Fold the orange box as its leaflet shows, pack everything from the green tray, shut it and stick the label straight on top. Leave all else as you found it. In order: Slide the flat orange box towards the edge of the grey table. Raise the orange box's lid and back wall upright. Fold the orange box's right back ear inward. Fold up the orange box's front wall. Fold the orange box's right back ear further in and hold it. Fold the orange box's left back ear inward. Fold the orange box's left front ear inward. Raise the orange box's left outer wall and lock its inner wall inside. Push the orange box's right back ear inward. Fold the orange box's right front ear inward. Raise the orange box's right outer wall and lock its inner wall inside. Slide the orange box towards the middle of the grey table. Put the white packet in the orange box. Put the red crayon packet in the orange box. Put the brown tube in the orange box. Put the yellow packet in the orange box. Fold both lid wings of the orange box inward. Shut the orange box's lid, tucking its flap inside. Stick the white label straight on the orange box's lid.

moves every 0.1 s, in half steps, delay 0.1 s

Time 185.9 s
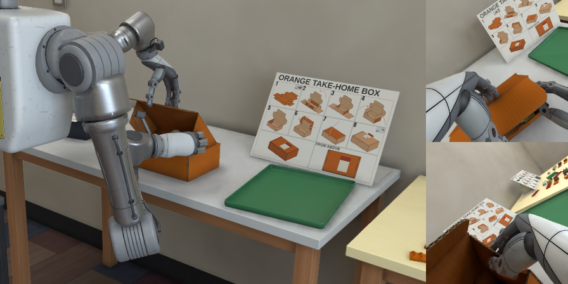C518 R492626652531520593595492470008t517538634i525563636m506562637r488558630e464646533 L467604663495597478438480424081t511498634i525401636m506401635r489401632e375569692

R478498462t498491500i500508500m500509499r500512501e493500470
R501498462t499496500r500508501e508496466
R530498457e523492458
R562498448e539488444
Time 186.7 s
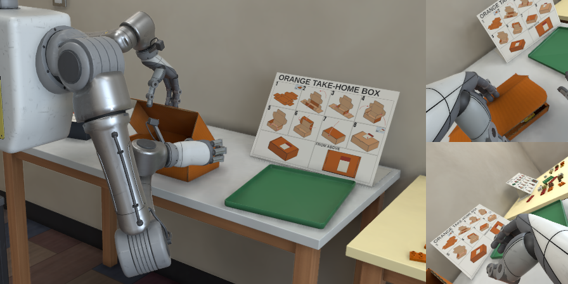C518 R505625633531520593595492470028t515528634i525573635m507573635r488573631e472642512 L468604662495597478438480424081t511498634i525401636m506401635r489401632e375569692

hold
hold
hold
R512494517478476496500 Li500501500
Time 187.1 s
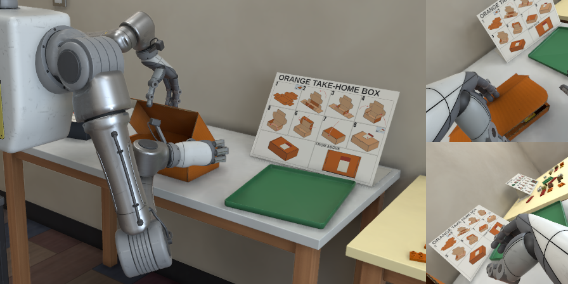C518 R505625633531520593595492470028t515528634i525573635m507573635r488573631e472642512 L467604663495597478438480424081t511498634i525401636m506401635r489401632e375569692

R525490535454452488500e621448491
R532484543445442486500e664418499
R531486545442442487500e673394512
R528484547442440487500e672370527
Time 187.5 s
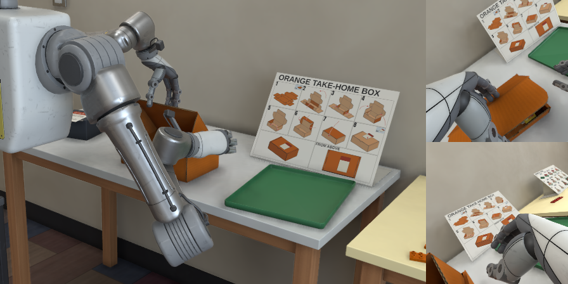C518 R509625640505546589598481504029t515528634i525573635m506573635r488573631e491633512 L468604663495597478438480424080t511498634i525401635m506401635r489401632e375569692

R525486548443438485500e663350541
R524488550445438481500e642340555
R523490552447438480500e616340569
R521492557453438479500e589348582
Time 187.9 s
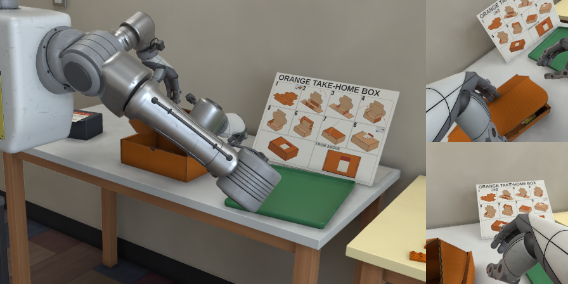C518 R513625650479577560583481552029t515528634i525573635m506573635r488573631e523605520 L468604663495597478438480424080t511498634i525401635m506401635r489401632e375569692

R517496560458436477500 Li500500499
R514500563463434475500
R511502568469432473500 Li500499500
R506506572475428470500
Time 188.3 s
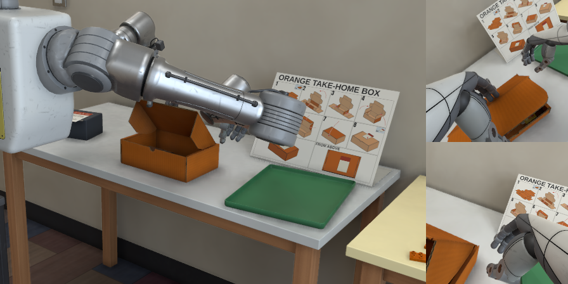C518 R516627663475595520542492590029t515528634i525573635m506573635r488573631e538573543 L468604663494597478438480424081t511498634i525401635m506401635r489401632e375569692

R500512576480426468500 Li500500501
R496514576484426470500
R489516575487426471500
R473520572495426475500
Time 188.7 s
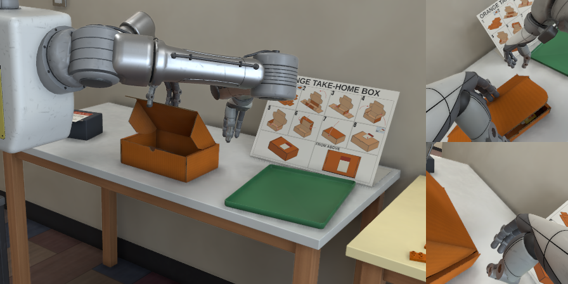C518 R517630676489599500496499600029t515528634i525573635m506573635r488573631e537561562 L468604663494597478438480424081t511498634i525400636m506401635r489401632e375569692

R451528567501428480500
R422536562509432491500
R402542554514436498500
R409538540515450501500 Li500501500
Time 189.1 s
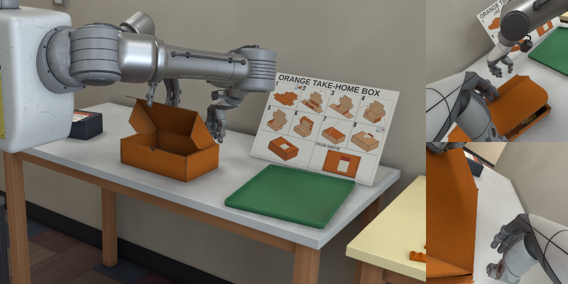C518 R506637690499600500448500585029t515528634i525573635m506573635r488573631e527562583 L468604663495597478438480424081t511498634i525400636m506400635r489401632e375569692

R428528524513466502500
R448520505508482502500
R462514495
R479506492
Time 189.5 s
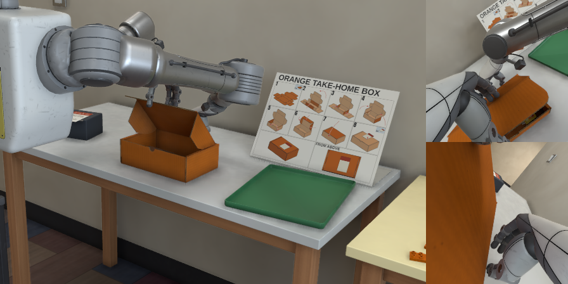C518 R492644695498600507431493572029t515528634i525573635m506573635r488573631e520571591 L467604663495597478438480424081t511498634i525401636m506401635r489401632e375569692

hold
Li500501499
hold
L498498499499500502500t500502500i500498500m500498500r500497500
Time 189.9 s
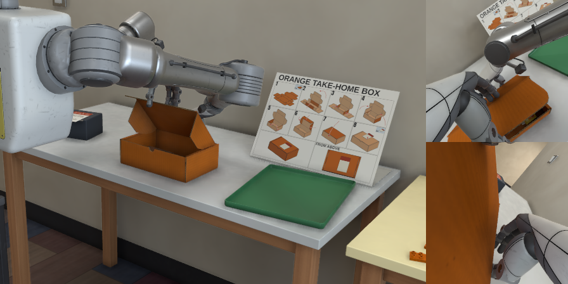C518 R490644694498600507431493572029t515528634i525573635m506573635r488573631e520572590 L467604663495597478438480424080t511498634i525402635m506401635r489401632e375569692

L501502503494502508500t499505500i500493501m500494500r500494500
L506508505488502514500t499508500i500491501m500491500r500491500
L506516505496500507500t499508500m500491500r500491500
L504524502509500496500i500495500
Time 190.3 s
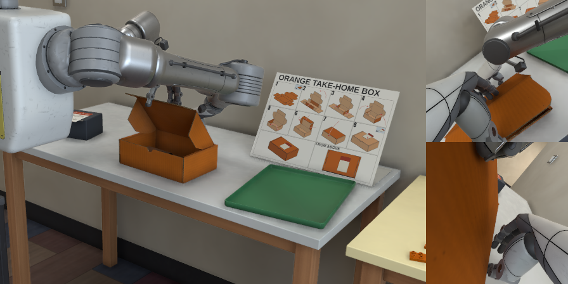C518 R490644694498600507431493572029t515528634i525573635m506573635r488573631e520572590 L468605664488596473439472426096t509505634i525393636m506393635r489392632e376568691

L500530500515500487500t500502500
L498532499516498486500
L498522499512498490500i500501500m500501500
Lt500492502i500504501m500502500r500504500
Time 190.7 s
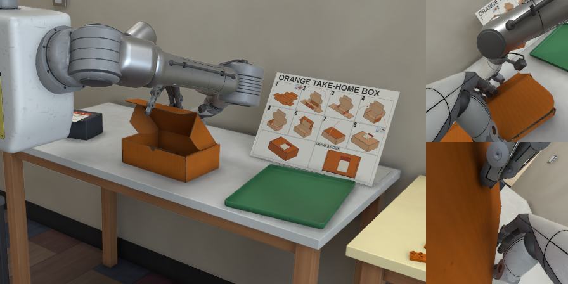C518 R490644694498600507431493572029t515528634i525573635m506573635r488573631e520572590 L469611664496599483438484423104t508512632i525388635m507388635r489389632e375572691

Rt500500501 Lt501489503i499505501r500506500
Lt501489503
Lt500491503m500502501r500500499
L496496496493502505500t500491503
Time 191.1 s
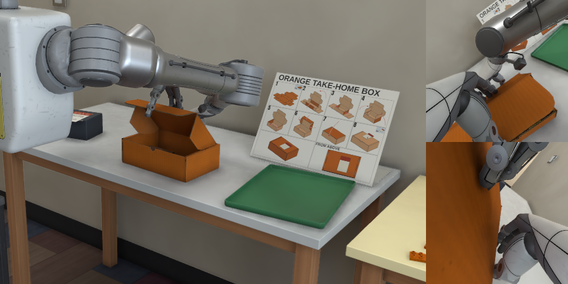C518 R490644694497600507431493572029t515528635i525573635m506573635r488573631e520572590 L469611664497599485438486423104t509511633i525390635m506389635r489392631e375573691

L494488495487506513500t501490503r500501500
R498498499500500500500 L496486496479506519500t500491503i500505502r500503501
Rt500501499 L500486500476504522500t500493502m500506501
L500490500481502515500t500492502i500507502r500502501
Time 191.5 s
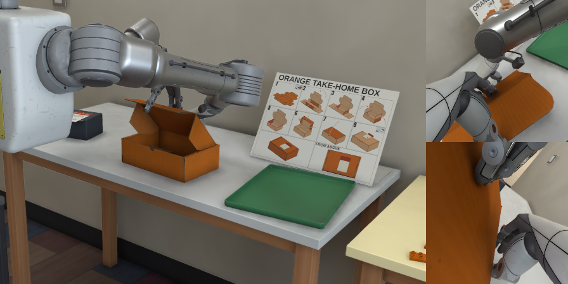C518 R490644694497600507430493572029t515528635i525573635m506573635r488573631e520572590 L468609663488596475437473427104t509511633i525387635m506386635r489392631e376571691

Lr500501500
Rt500499500 Lt500491502m500505500r500501500
Lt500490503
Lt500489503i500507502m500506501r500502500
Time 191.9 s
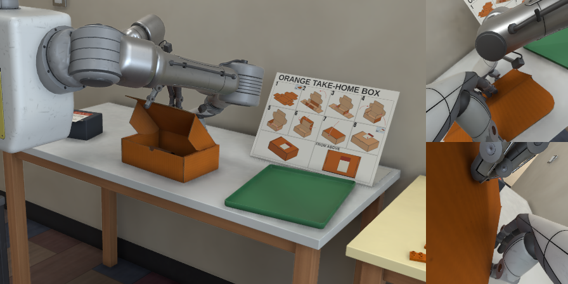C518 R490644694497600507431493572028t515529634i525573635m506573635r488573631e520572590 L468608664483594470438467429104t509510633i525389635m506387635r489393631e378569691

L500500500493502505500t500488503i500508502
L501498503488502510500t500487503
L503496504486500511500t500485503i500509502m500507501r500503501
L503496504486500511500t500484504
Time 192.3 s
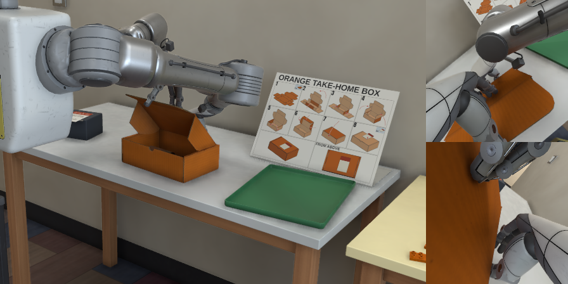C518 R490644694497600507431493572029t515528634i525573635m506573635r488573631e520572590 L468607664480592466439461431104t509510633i525389635m506386635r489394631e378568691

L503496504486500511500t500483504i499509503m500508501
L501498503486500511500t500482504i499509503
Lt500482503i499509502m500508501
L498502499t500483503i500509502
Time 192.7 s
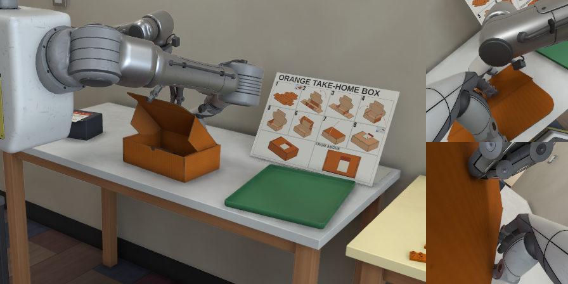C518 R490644694497600507431493572029t515528634i525573635m506573635r488573631e520572590 L469606664475587459442452434100t509507634i524393637m506388635r489396632e381566690

Lt500484503
Lt499488502i500503500m500504500
L498506499499500502500t499494501i500499500m500501500r500499499
Ri499500500 L498508499508502493500t499497500i500497499
L498512499519506485500t499498500i500497499m500499500
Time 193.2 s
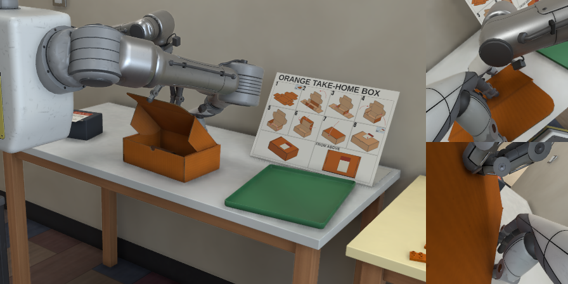C518 R490644694497600507431493572029t515528634i525573635m506573635r488573631e520572590 L469606664475588459442453434097t509507634i524396637m506392635r489396631e380567690

L497514501525506481500t500499500i501496499e479508505
L499516502526504479500t500498501
L500520504523500480500t500497501i501495499m500499500
L500524504521498479500
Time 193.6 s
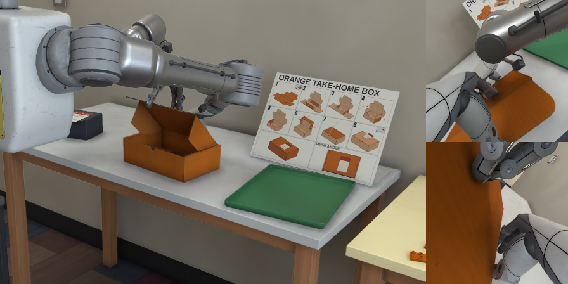C518 R490644694497600507431493572029t515528634i524573635m506573635r488573631e520572590 L470609665487596476434473430104t508512632i525392636m507391635r489395631e376569691

Ri501499500 L502526505521498479500t500492502i500502500m500501500
L500526504521500481500t500490503i499504501
L499518502512500488500t501489503
Lt501490503
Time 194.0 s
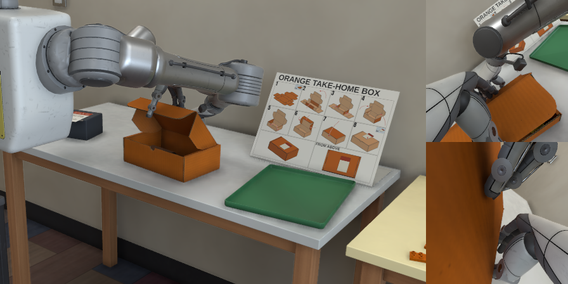C518 R490644694497600507431493572029t515528634i525573635m506573635r488573631e520572591 L471613667499599489433491426104t508513632i525392636m507391635r489395631e373574691

Lt500491503
Rt500500501i501500500 Lt500492502r500501500
L499506502500500500500t500492502
Rt500501500 L500514504504500496500t500492502
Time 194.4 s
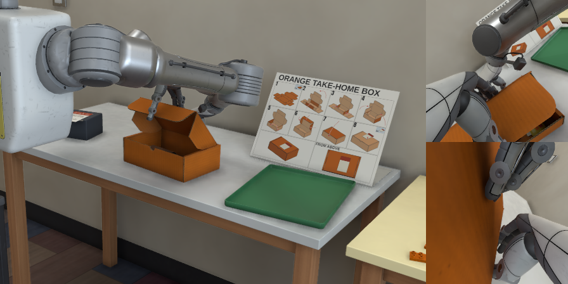C518 R490644694497600507431493572029t515528634i525573635m506573635r488573631e520572591 L471614667501600491433494426104t509511633i525392636m507391635r489395631e373575691

L501522507509502491500t500491503
L503528508512502490500t500491503i500503501r500500501
L502530510511502492500t500492503
L504530509508500493500t500493502i500504501r500501500
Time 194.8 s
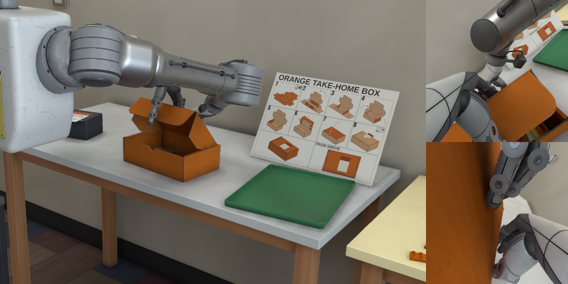C518 R490644694497600507431493572028t515529634i525573635m506573635r488573631e520572591 L471617668506600497432502426103t509511633i524391636m507391635r489395631e371578690

L504528509506500492500t500494502r500501500
Ri500499500 L502520505t499494502r500501500
Lt499495501r500502500
Lt499495501m500501500
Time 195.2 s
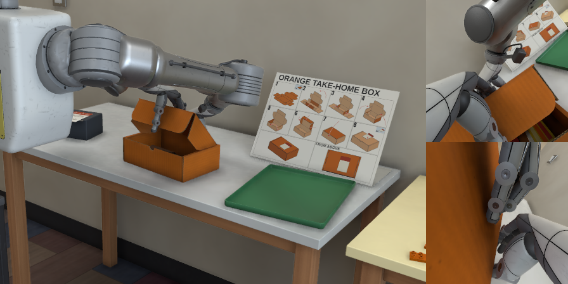C518 R490644694497600507431493572028t515529634i525573635m506573635r488573631e520572591 L473622670511599501432508427100t509508634i525392636m507391635r489395631e369582689

Lt499495501
L498504499t499495501i500504501
L498508499498500504500t499496501
L497512501496500504500t498496501
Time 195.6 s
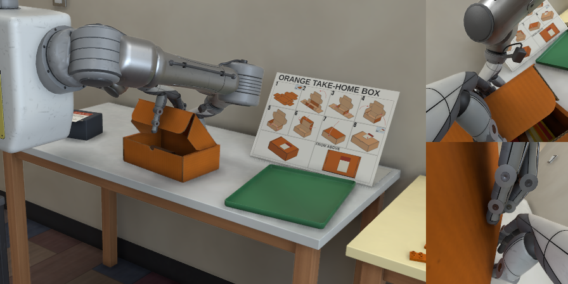C518 R490644694497600507431493572028t515529634i525573636m506573635r488573631e520572591 L473622671511599502432509427099t509508634i525392636m507392635r489396631e369583689

L499516502496502504500t498495501
L498520504t499494501
L498524504t499494501i500505501
L500528504499500502500t498495501e497510496
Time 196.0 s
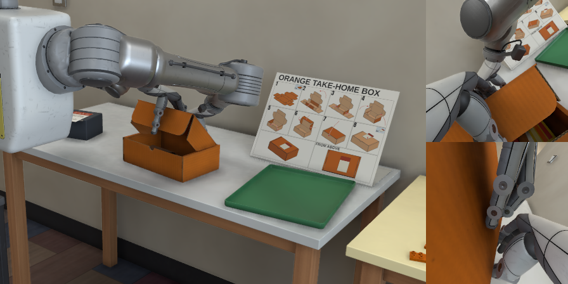C518 R490644694497600507431493572028t515529634i525573636m506573635r488573631e520572591 L473624671510600500432507427101t509509633i525391636m507391635r489395631e369584689

L499530502500500500500t498495501e497510496
L497530501501500498500t498495501
L496530500502500496500t498495501
L497530501503500499500t498495501
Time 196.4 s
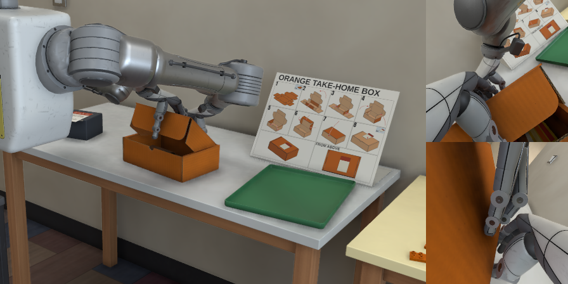C518 R490644694497600507431493572028t515529634i525573636m506573635r488573631e520572591 L473628672513599504432511427102t509509633i525391636m507390635r489395631e368586688

L497524501500500500500t498495501
Lt498495501
Lt498495501
Lt498495501
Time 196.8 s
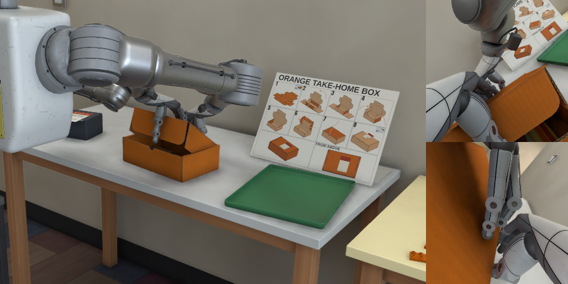C518 R490644694497600507431493572028t515529634i525573636m506573635r488573631e520572591 L474630672515599506433515427102t509509633i525391636m507390635r489395631e367588687

R501492498 Lt498495501
R511456492i500499499e513472493 Lt498495501i499507501
R521418484500500500500e525450486 Lt498495501
R523406471495504502500e529442477 L496514498t498495501
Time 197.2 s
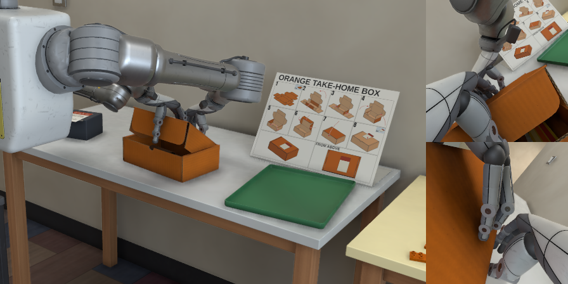C518 R493636693498600507431493572028t515529634i525572635m506573635r488573631e523566588 L474630672515599506433515427102t509509633i525391635m507390635r489395631e367588687

R520418461488510505500i500501501e529446470 Lt498495501i499506502
R513434442477520511500 Lt498495501
R510446422468526515500 Lt499495501
R507452410462532517500 Lt499495501
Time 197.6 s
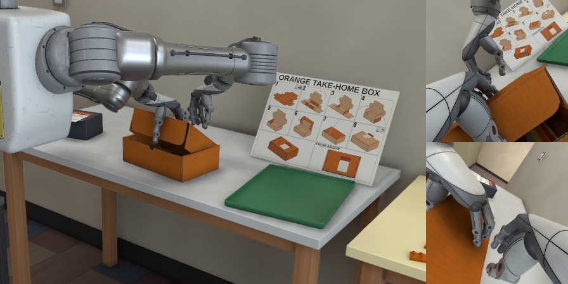C518 R495621681491599494441500580028t515529634i525573636m506573635r488573631e530555580 L473630672516599506433515428103t509509633i525390636m507390635r489394631e367588687

R508458408462532517500 Lt499495501
R503470423469526513500 Lt498495501
R498486441477518511500 Lt498495501
R489510459486510506500e506492483 Lt498495501
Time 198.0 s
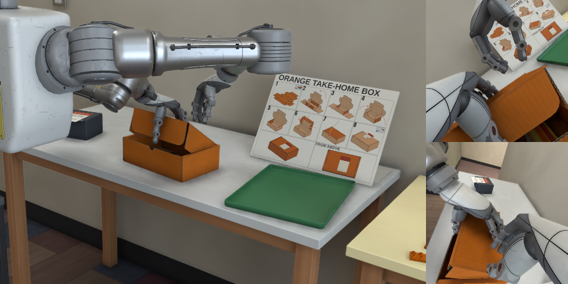C518 R496615664479595476456513589028t515529634i525573636m506573635r488573631e535548570 L473630672516599506433515427103t509509633i525390636m507390635r489394631e367588687

R486524471492504503500 Lt498495501
R489518486497502501500 Lt498495501
R496508496 Lt498495501
Lt498495501
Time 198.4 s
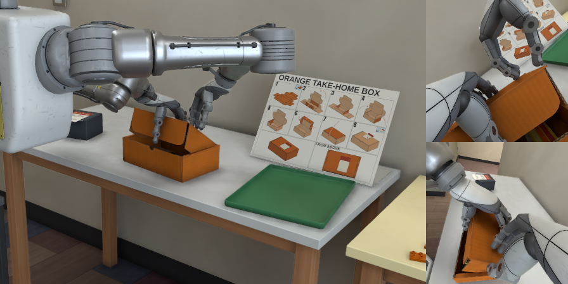C518 R494618660477594474458515590028t515529634i525573636m506573635r488573631e535547568 L473630672516599506433515428103t509509633i525390636m507390635r489394631e367588687

Lt498495501
Lt498495501
Lt498495501
Lt498495501
R499500502 Lt498495501
Lt498495501
Lt498495501
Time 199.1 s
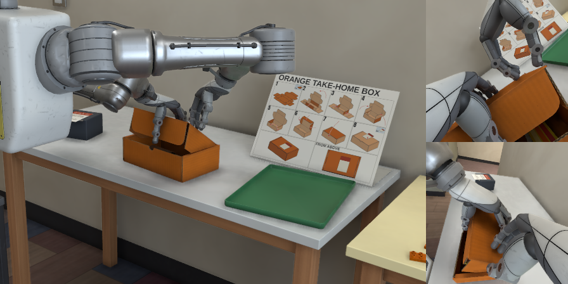C518 R494618660477594474458515589028t515529634i525573636m506573635r488573631e535548568 L473630672516599506433515428103t509509633i525390636m507390635r489394631e367588687

Lt498495501
Lt498495501
R496502498 Lt498495501
R492510494 L496512498495500506500t498495501
R489516490 L496510498t498495501
R490518488 L496508498t498495501
R490520488 L496506498t498494501r500502501
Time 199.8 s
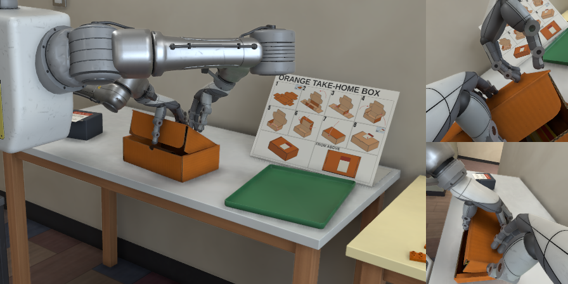C518 R493620659477594474458515590028t515529634i525573636m506573635r488573631e536548567 L473630672515599506433515427102t509509633i525391636m507390635r489395631e367588687

R489524486 L495504497t498494502
R489528486 L496500498496502504500t499494502
R489528486 L496498500t499493502
R490520488 L498496499496500503500t499493502
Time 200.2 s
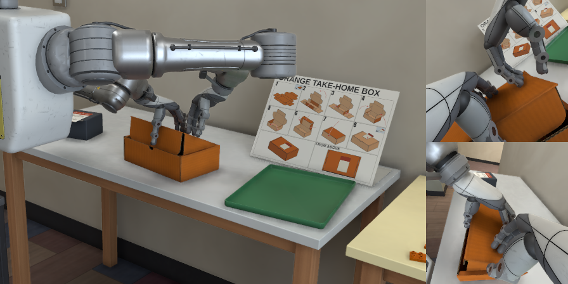C518 R492624658477594474458514590028t515529634i525573636m506573635r488573631e536551566 L473631671514599505432513428103t509511633i525393636m507391635r489395632e367588687

R493512492 L498498499t500491502i500502500
Lt500491502i500502500m500502500
Lt500489502i500503500m500503500
Lt500489502i500505500m500504500
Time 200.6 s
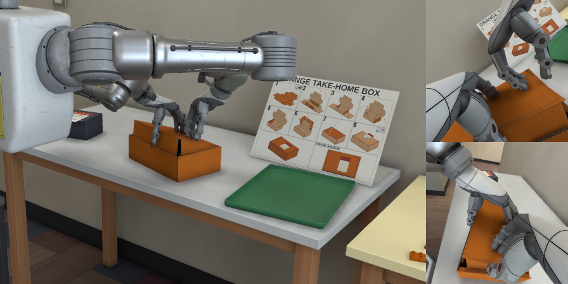C518 R491625657477594474458514590028t515529634i525572635m506573635r488573631e536551566 L472631671513599504432512428096t509505634i525395636m507391635r489396632e367588687

R494508495500502496500 L498498499496504503500t500488502i500505501m500505501
R491516491501506489500i501501500 L496500498495512506500t500487502i499506501r500501500
R488520488504508484500 L497500496494518508500t500486502i499506501m500506501
R487520487504510484500 L496502496491520509500t499489501r500501500
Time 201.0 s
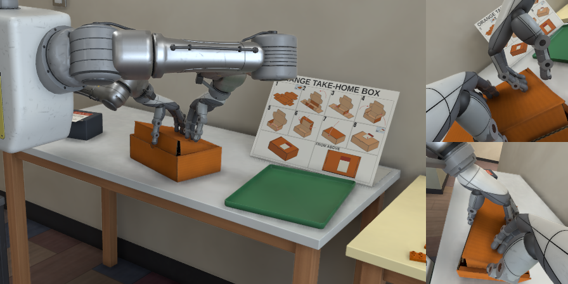C518 R491627656479595475461515591027t515529634i525572635m506572635r488573631e536551565 L472631671512599502429510430091t510502635i525397637m507392635r489397632e366587688

R488522488505508485500m500501501 L495502497491516509500t499493501i500502500m500504500
R489522490505504485500m500502501 L496502498490510511500t499497500m500503500e504474509
R490524493504502482500i500501500e497510505 L499502497489504513500t499500500i500498500
R492524494504500482500i499500500e497510510 L500502500489502513500t499503499i500497499
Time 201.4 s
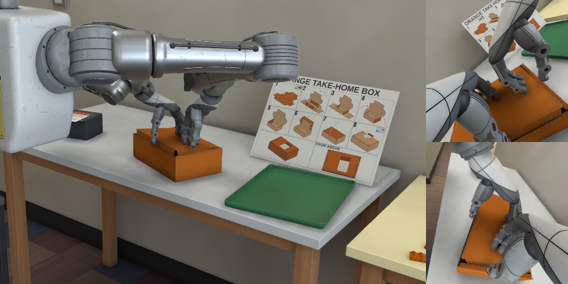C518 R489631655489597480467515593028t515529634i526573635m506572635r488573631e537551564 L471632670505600496421501438082t511496636i524401637m507395635r489397632e365583690

R494518495504500487500 L499500497493502510500t499510498i501492499m500496500r500494500
Rm500502501
Rm500504502 L498496499499500502500
L498500499
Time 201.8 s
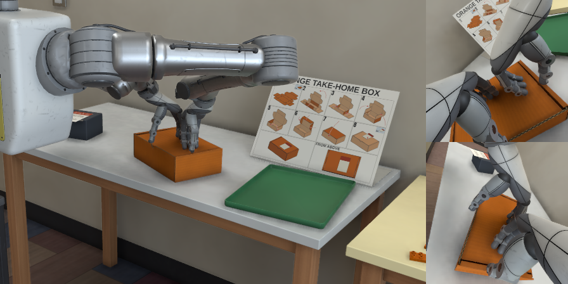C518 R488634654498599483469515594027t515529634i525573635m506571634r488573631e537553564 L471632670498600490421493440094t510504634i525393636m507393636r489393632e367580691

hold
Rm501504502 L504496506501500498500
Rm501505502 L514494516503500495500
Rm501505503 L521496521505500494500
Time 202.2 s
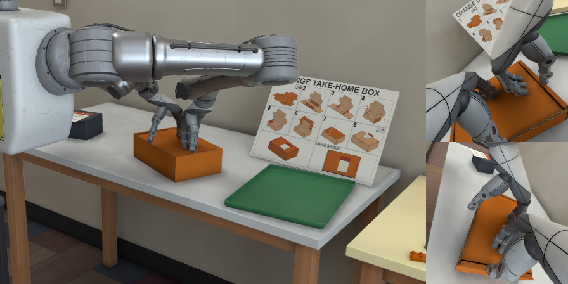C518 R488633654498599483469515594027t515529634i525573635m506571634r488573631e537553564 L472632671498600491421493440097t509505634i525392636m507392636r489392632e368580690

L520500519505500494500
Rm500506503 L511508514507500490500
R497506496 L504518506509498487500
Rm500507503 L499522502508498488500
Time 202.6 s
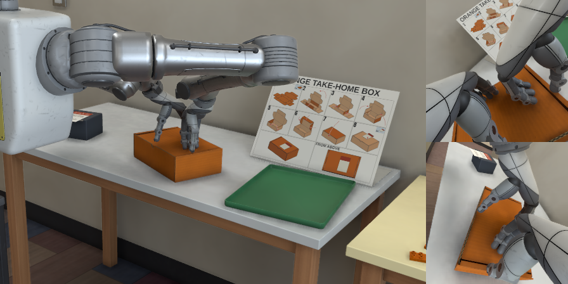C518 R489633654498599483469515594027t515529634i525573635m507571635r488573631e537553564 L476632674503600494420499439097t509505634i525392636m507392636r489392632e368581690

L498512499505500494500
hold
Rm501507503
Rm501508503
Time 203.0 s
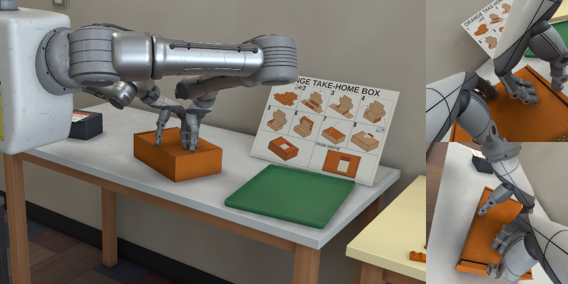C518 R488633654498599484469515594027t515529634i525573635m506572635r488573631e537553564 L476634675508600499421506439097t509506634i525392636m507393635r489392632e366585689

R499498497t499496500i500503500m501511503r500503500 L496492504t500498500i500502500m500503500r500502500e499488502
R504482497t499493500i500506500m500516502r500507500 L492468512t501494500i500506500m500507500r500506500e496472509
R514470498496500498500t499491499i500509500m500520501r500509500 L485446522501498498500t501491500i500508500m500510500r500509500e486462515
R530466497497500496500t498490500i500510500m500514499r500510500 L471438526t502490500i500509499m500510500r500510500
